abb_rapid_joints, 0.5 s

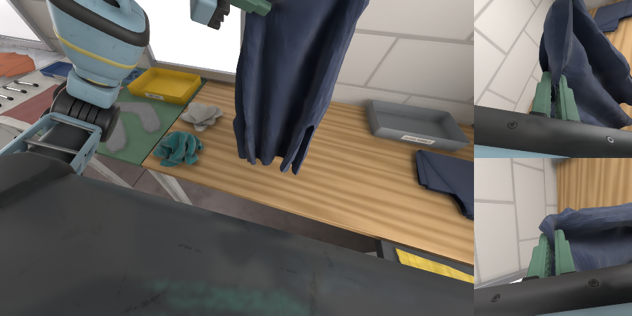R joints 143 7 -83 84 -111 115 -25, 520 -49 1342, 68 -38 -63, -71 -15 -69, 7. L joints 91 31 -31 111 75 -74 -36, 524 74 1299, 53 -77 -36, -71 -17 -68, 7. Torso joints 462. Base. Head 15 55. Camera 144 18 1368, 56 15 -82, 26 -97 0
T_ROB_R: MoveAbsJ [142.6,6.6,-82.6,83.6,-110.6,115.4,-25.1], vmax, fine, tool0;
T_ROB_R: g_MoveTo 7.0;
T_ROB_L: MoveAbsJ [91.3,30.6,-31.0,111.0,74.7,-73.7,-35.7], vmax, fine, tool0;
T_ROB_L: g_MoveTo 7.0;
Set_torso [461.6];
Set_base [0.0,0.0,0.0];
Set_head [15.0,55.1];

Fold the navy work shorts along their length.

T_ROB_R: MoveAbsJ [142.6,6.6,-82.7,83.5,-110.7,115.3,-25.3], vmax, fine, tool0;
T_ROB_R: g_MoveTo 5.8;
T_ROB_L: MoveAbsJ [91.2,30.6,-31.0,111.0,74.6,-73.6,-35.8], vmax, fine, tool0;
T_ROB_L: g_MoveTo 4.6;
Set_base [2.2,0.1,-0.1];
Set_head [14.8,55.0];
